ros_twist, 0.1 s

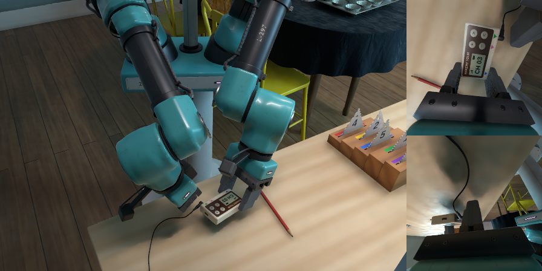R 727 -5 38, -25 33 -91, -77 -64 -1, 0. L 720 99 38, 27 -32 -91, -77 -64 0, 50. Camera 1214 19 616, -77 2 -64, 2 100 0

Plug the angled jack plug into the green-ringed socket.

right_twist: {linear: {x: -0.064, y: -0.128, z: 0.171}, angular: {x: 0.00, y: 0.00, z: 0.00}}
right_gripper: {position: 0.031}
left_twist: {linear: {x: 0.022, y: -0.016, z: -0.021}, angular: {x: 0.36, y: 0.26, z: 0.00}}
left_gripper: {position: 0.039}
